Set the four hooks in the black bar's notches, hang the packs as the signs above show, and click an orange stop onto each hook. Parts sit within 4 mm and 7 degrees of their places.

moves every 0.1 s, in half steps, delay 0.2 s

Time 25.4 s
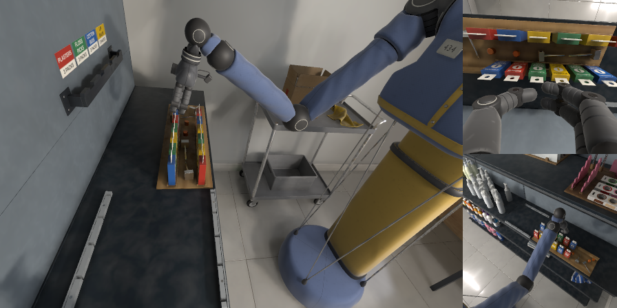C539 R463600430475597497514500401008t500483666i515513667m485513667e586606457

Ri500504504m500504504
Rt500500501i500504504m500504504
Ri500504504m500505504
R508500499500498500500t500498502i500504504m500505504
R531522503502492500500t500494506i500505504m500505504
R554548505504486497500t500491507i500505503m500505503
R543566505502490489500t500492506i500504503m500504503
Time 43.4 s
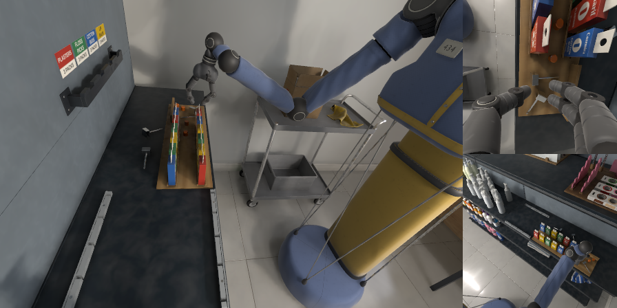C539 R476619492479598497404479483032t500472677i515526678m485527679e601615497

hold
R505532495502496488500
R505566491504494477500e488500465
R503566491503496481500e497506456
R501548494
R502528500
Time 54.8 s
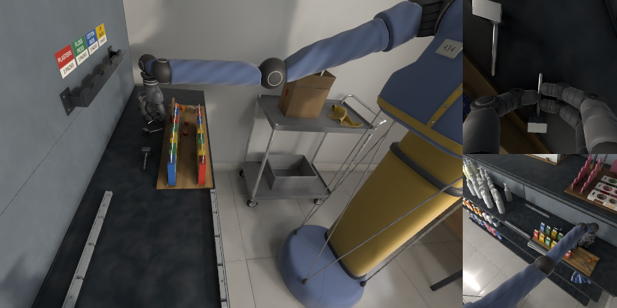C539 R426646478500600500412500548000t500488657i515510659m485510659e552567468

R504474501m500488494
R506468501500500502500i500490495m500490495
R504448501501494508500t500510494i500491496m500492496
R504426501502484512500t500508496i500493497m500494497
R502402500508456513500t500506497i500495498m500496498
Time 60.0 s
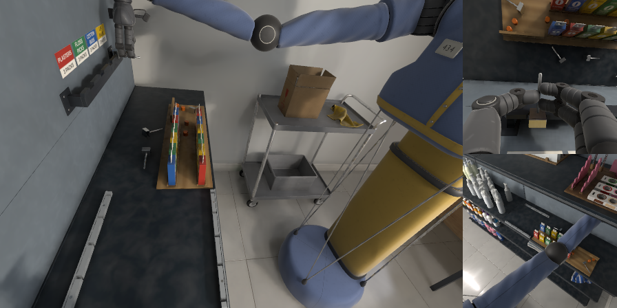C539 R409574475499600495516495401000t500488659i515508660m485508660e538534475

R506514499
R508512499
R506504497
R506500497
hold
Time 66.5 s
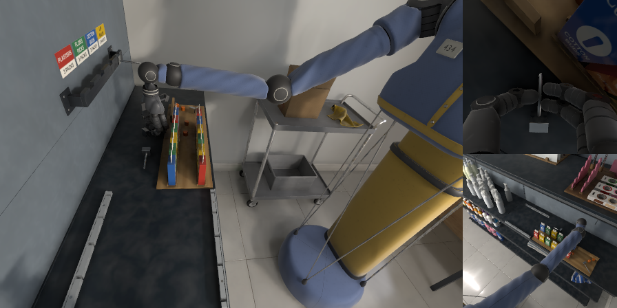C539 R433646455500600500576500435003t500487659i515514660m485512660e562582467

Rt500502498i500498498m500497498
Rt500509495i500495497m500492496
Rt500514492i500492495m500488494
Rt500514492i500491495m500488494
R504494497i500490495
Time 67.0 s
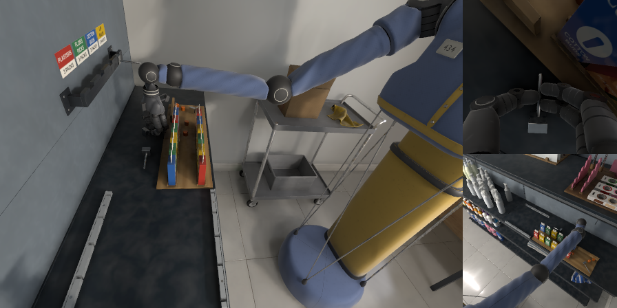C539 R433646455500600500576500435000t500488657i515510659m485511659e562583468

R506486497m500488494
R506480497t500512493
R504478497
R502466500500500502500
R502444500499502508500t500510494i500492496m500491496
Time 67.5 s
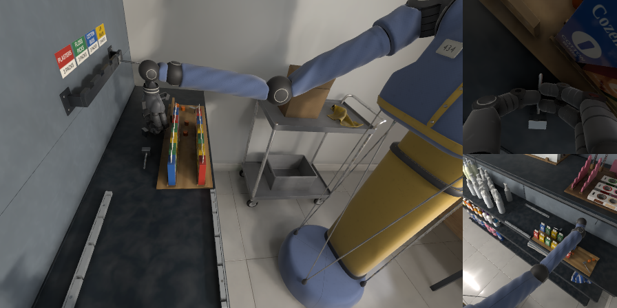C539 R433644455500600500576500435000t500490657i515509659m485508659e562583467

R502422498498510512500t500508496i500494497m500493497
R495404495496522513500t500506497i500496498m500495498
R489392494494530513500t500503498i500498499m500497499
R487388492492532513500t500501499i500499500m500498499
R487388494492534511500
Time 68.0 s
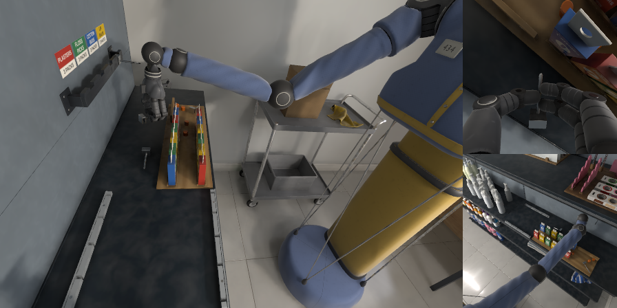C539 R432625455490600498568505427000t500490658i515509659m485508660e565586464

R485384494490536512500t500502499
R487388494490534512500
R487386494490534512500
R487386494488534512500
R487384494486534512500
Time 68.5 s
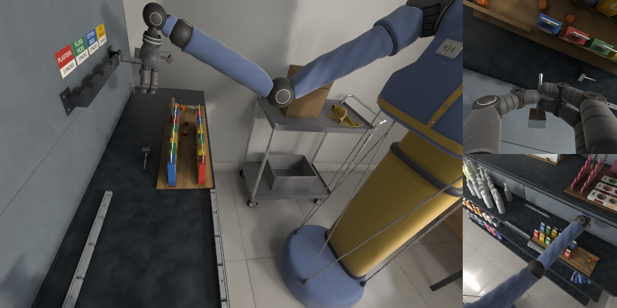C539 R427595453477597494541503409000t500489658i515509660m485508660e562582460

R491404493489528510500
R493432495493518507500
R498462498495510505500
R500484498
R502492498
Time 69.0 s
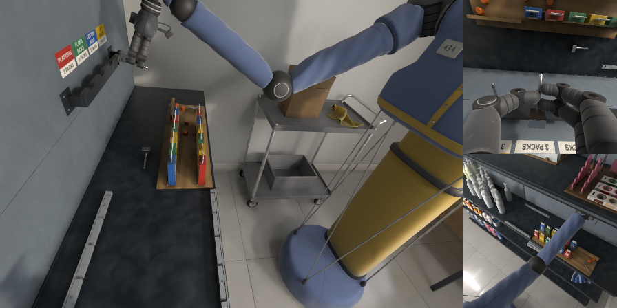C539 R423572452467594491517496402000t500489658i515509660m485508660e558575458

hold
hold
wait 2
R482496491504500485500
R461496486505502469500
R455494487506502465500
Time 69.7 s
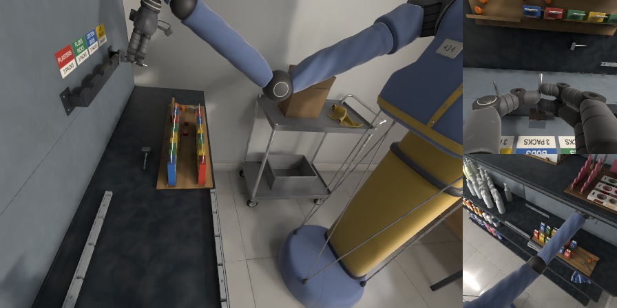C539 R423571452468594491516496401000t500489658i515509660m485508660e557575457

R464500490505500469500
R476500492504500475500
R493504497503500483500
R504508499503500491500
R506508497
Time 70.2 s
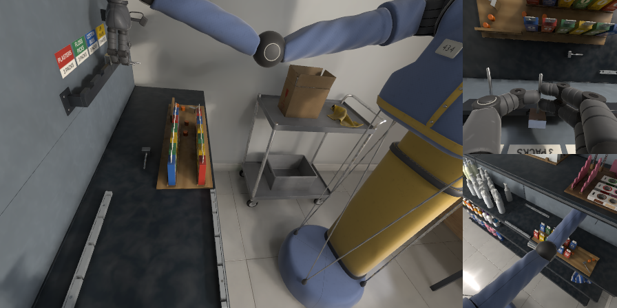C539 R413572450497600496514497401000t500489658i515509660m485508660e542544461

R504504497500500500500t500504498i500498499
hold
hold
hold
Rt500505497i500496498m500496498
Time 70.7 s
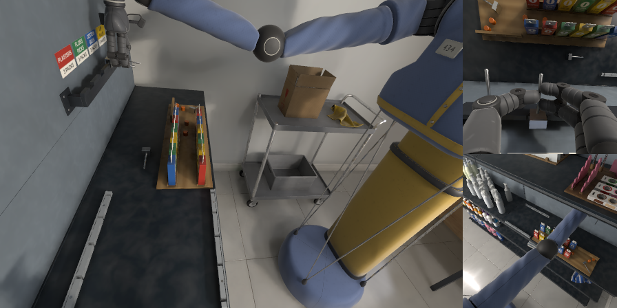C539 R413574450499600497514497401000t500489659i515509660m485509660e540540461

hold
hold
R506502497t500506496i500496498m500495498
R506510497500500498500
R504516497t500507495i500495497m500494497
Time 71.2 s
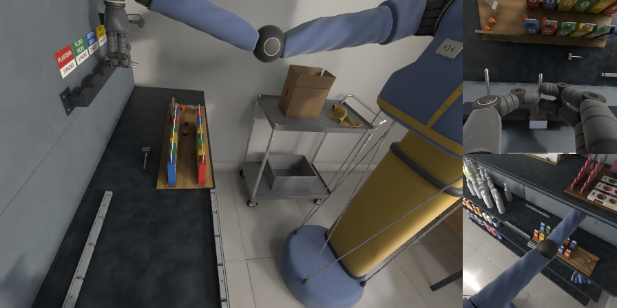C539 R413574450499600497514497401000t500489659i515509660m485509660e540540461

R504516499
R506514499
R506508499t500509495i500494497m500493497
R506502497
hold
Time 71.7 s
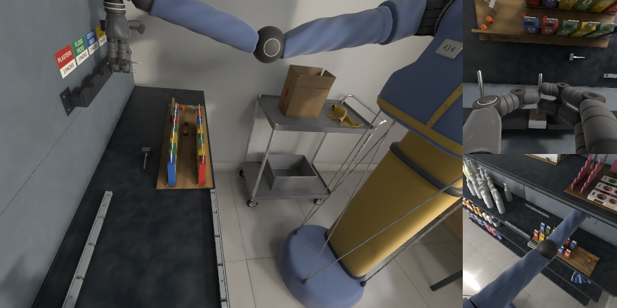C539 R413579450500600496514496401000t500489658i515509660m485508660e541541462

Rt500510494i500493496m500492496
hold
Rt500510493
Rt500505497i500496498m500496498
Rt500499500i500501500m500500501
Rt500498500i500502500m500502500
Rt500497500i500503500m500503500
Rt500496500i500505500m500505500
Rt500491500i500509500m500510500
Rt500490500
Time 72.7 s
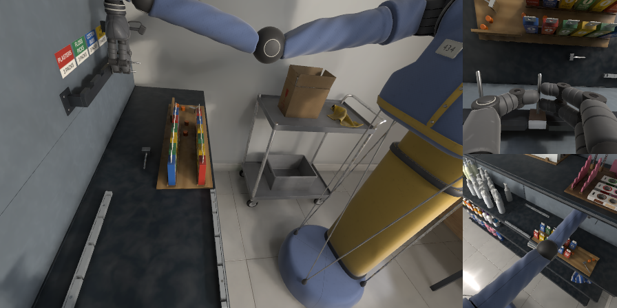C539 R413580450500600496514496401000t500487658i515510660m485509660e541541461

Rt500493500
Rt500498500
Rt500501500
R512492500499500506500
R527484502498500514500
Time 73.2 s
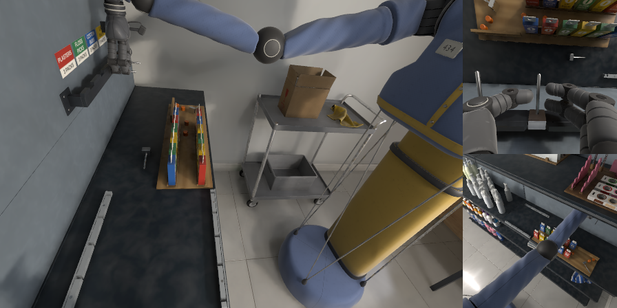C539 R413580450500600496514496401019t500477658i515519660m485519660e541541461

R543482503497500521500
R554482505498500525500e551610500
R560488506496500527500
R568506497497508529500
R577526485498520527500e582616491
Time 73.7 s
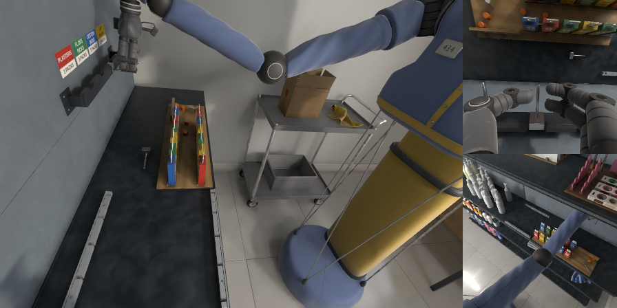C539 R420577451486599494515496401018t500479658i515519660m485519660e550563460

R567548463499540518500e571594503
R536568433498560502500
R513584415496572490500
R506590412494574489500
R506592414490574489500
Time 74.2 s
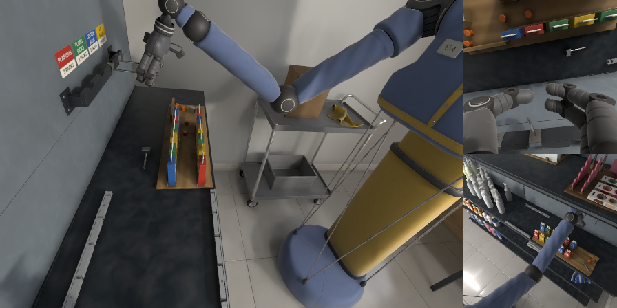C539 R435584445466594498493496400018t500479658i515519660m485519660e568589461

R509590416486570490500
R511586417484568490500
R511588419482566491500
R509592421480564491500
R507592422480564489500
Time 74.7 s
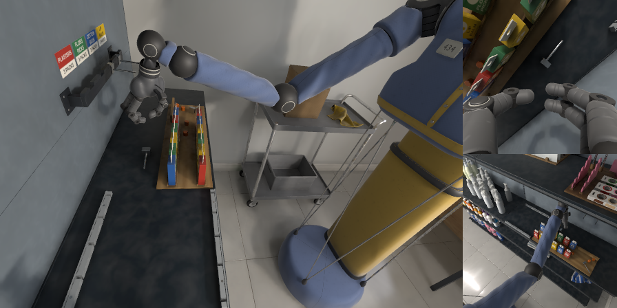C539 R436612421482598509426493433018t500479658i515519660m485519660e566586457

R507576432484554488500
R507550454489536494500
R504524477494520499500
R505506493498508500500
R504498497
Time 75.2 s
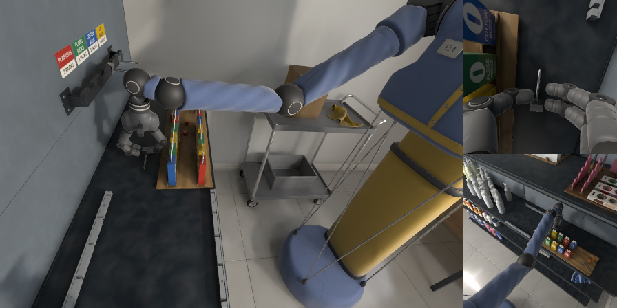C539 R438633403494600501403495478018t500479658i515519660m485519660e565580439

hold
hold
hold
R505520507501500494500
R507542515500500490500
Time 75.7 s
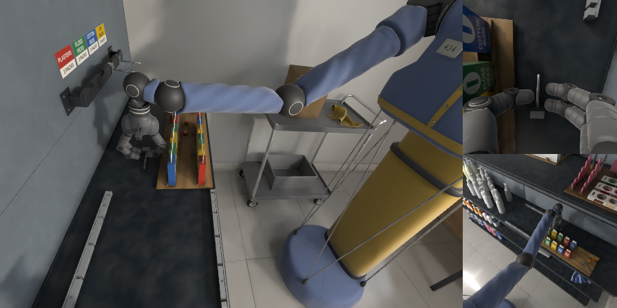C539 R438636401495600500401495484018t500479658i515519660m485519660e565580438

R504542513
R503526506500498498500
R504514501
R504506499
R504502499
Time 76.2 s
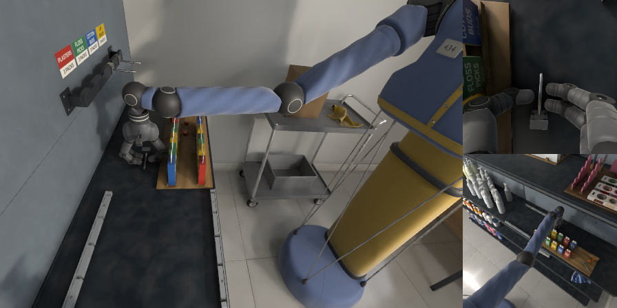C539 R438645404500600500401500483018t500479658i515519660m485519660e564578438

hold
hold
Rt500505500i500495500m500495500
hold
hold
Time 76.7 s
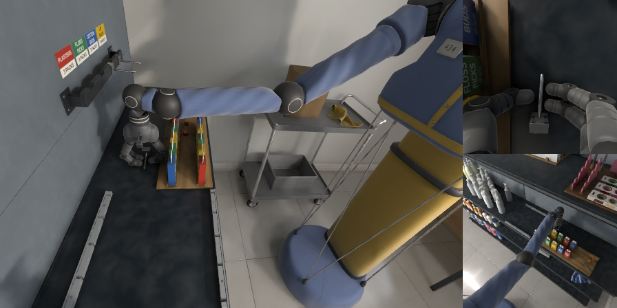C539 R438646404500600500401500483018t500479658i515519660m485519660e564577437

Rt500503500i500495500m500496500
Rt500503500i500496500m500496500
Rt500503500i500496500m500496500
Rt500504500i500496500m500496500
Rt500499500i500496500m500501500
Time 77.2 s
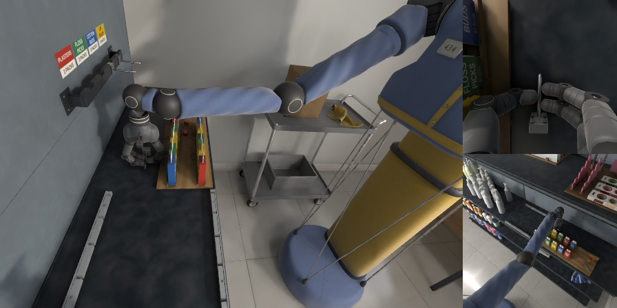C539 R438646404500600500401500483005t500485658i515512660m485513660e564578437

Rt500501499i500499499m500499499
Rt500507496i500495497m500494497
Rt500513492i500492494m500490494
Rt500514491i500490494m500489494
R504492499t500513492i500489494m500489494
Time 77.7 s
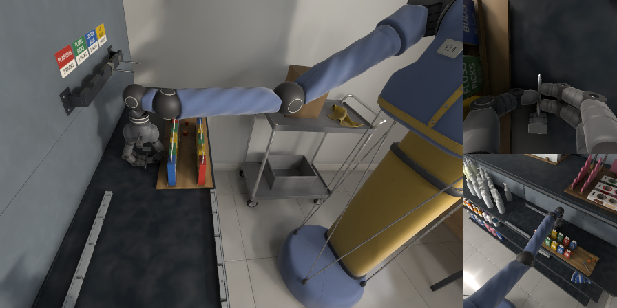C539 R438646404500600500401500483001t500486658i515509659m485511659e564578437

R504486499t500512493m500489495
R502480500t500511494
R502474500
R504460499501498504500
R504438499502494510500t500510494i500491496m500492496
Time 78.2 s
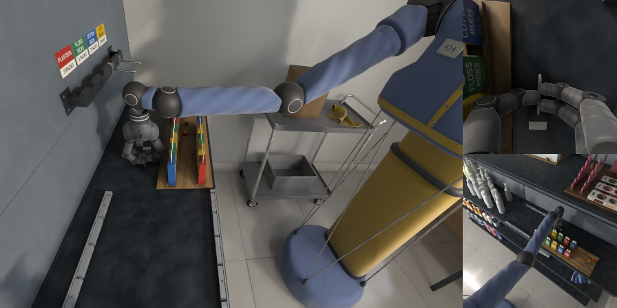C539 R438643404500600500401500483000t500489657i515508658m485508659e564578438

R500416500504482513500t500508496i500493497m500494497
R496396499510460513500t500505497i500495498m500496498
R491382497516446512500t500503499i500497499m500498499
R491380495520440509500t500501500i500499500m500499500
R491382497517436507500
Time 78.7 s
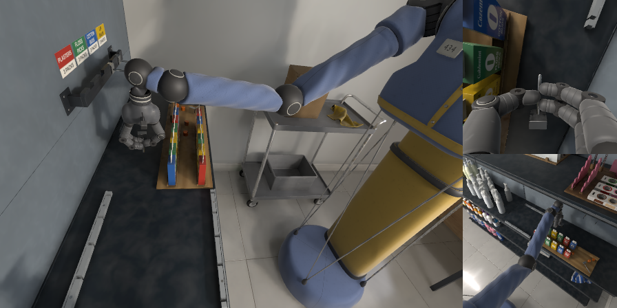C539 R438623404489599504408492462000t500489658i515508659m485508659e565582443

R491380497515430508500
R491382497513424508500t500503499i500498499m500498499
R489386498510418509500
R489394498506414509500i500497499
R489402496502414512500t500503498m500497499
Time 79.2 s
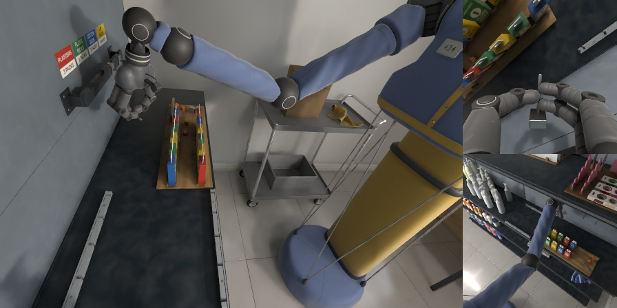C539 R434591403476597508452495412000t500489659i515508660m485509660e561577447

R491424497502428512500t500504497i500496498m500497498
R496450499502452510500m500496498
R498474498501474506500
R500486498500490502500t500505497i500495498
hold
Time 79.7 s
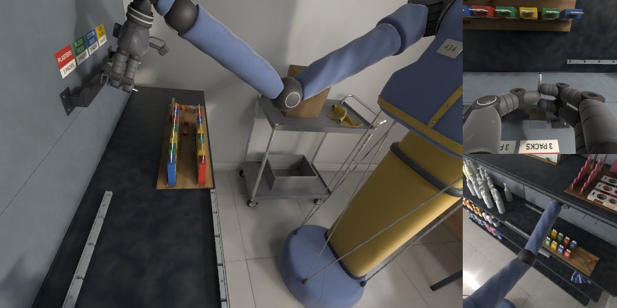C539 R431572403467594491514495401000t500489659i515508660m485508660e561574438

Rt500506496i500494497m500495497
hold
Rt500508496m500494497
hold
R504496499500498500500t500509495i500493496m500493496
hold
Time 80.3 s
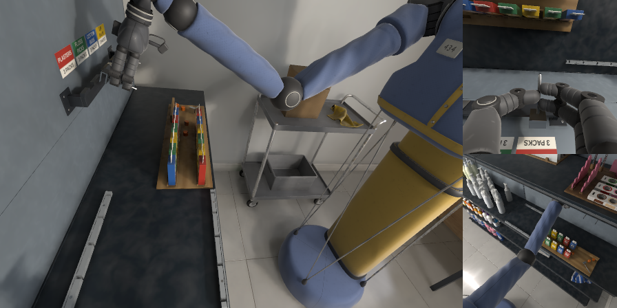C539 R430571403467594491516496401000t500489659i515508660m485508660e561574437

R504496497
Rt500509493i500491495m500492495
hold
R504496497t500511493i500490495m500491495
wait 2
R483496495504500485500t500512492i500489494m500490494
R464494490505500471500
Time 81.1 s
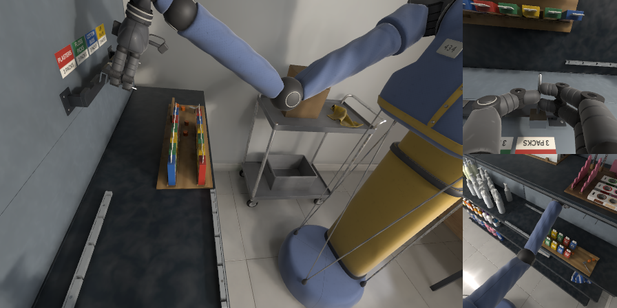C539 R431571403467594490517496402000t500489659i515508660m485508660e561574437

R458492489507500466500t500513491i500489493m500489493
R466500489507500470500
R476500492504502475500
R491504495501502484500t500514490i500487492m500488493
R502508498501500492500
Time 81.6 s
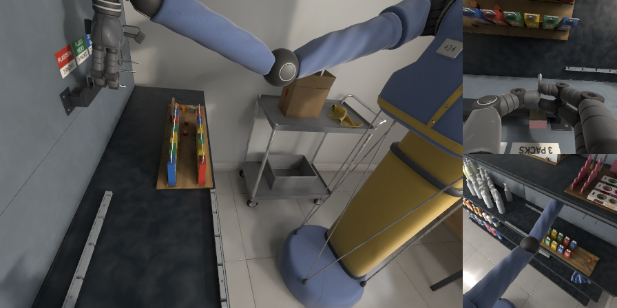C539 R422572401490599495516497401000t500489659i515508660m485508660e548548436

R506510499
R506502499500500500500
hold
R504498497
hold
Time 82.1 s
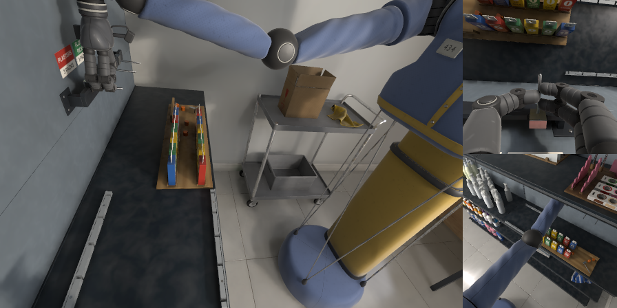C539 R421574401499600496515496401000t500489659i515508660m485508660e544538436

hold
R506494499
hold
R504502499
R504510499
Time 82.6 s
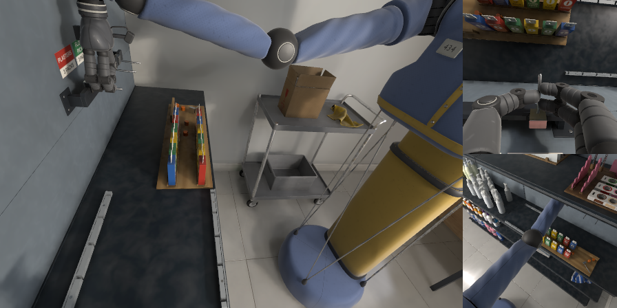C539 R420574401499600496515496401000t500489659i515508660m485508660e544538436

R506516497502500498500
R506516497
R504512499e496490503
R504510499e496492503
R506504497e494484503
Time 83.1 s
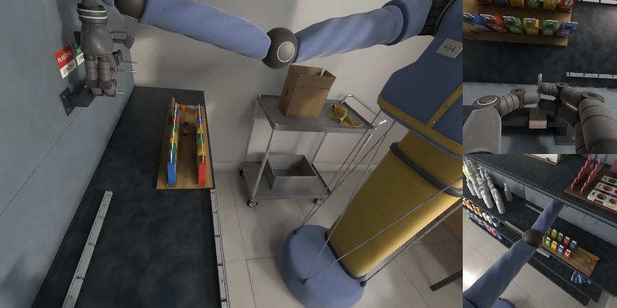C539 R420577401500600497515497401000t500489659i515508660m485508660e544538437

hold
hold
hold
Rt500508495i500493496m500494496
Rt500499500i500499500m500499500
Rt500498500i500501500m500501500
